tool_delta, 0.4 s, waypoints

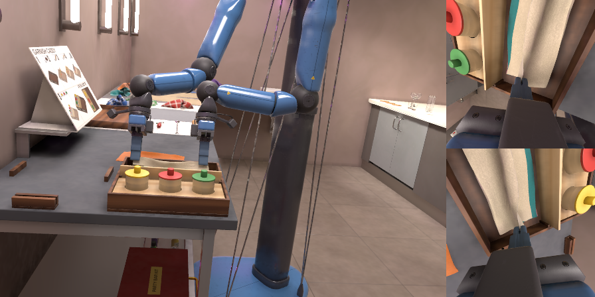R -235 360 1143, 3 93 -37, 7 -37 -93, 2. L -26 360 1158, 3 93 -37, -7 37 93, 2. Base. Camera 1286, 3 26 97, 99 -10 0

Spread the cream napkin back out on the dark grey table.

R501508524496499501501 L498490525503501502501 B500500500
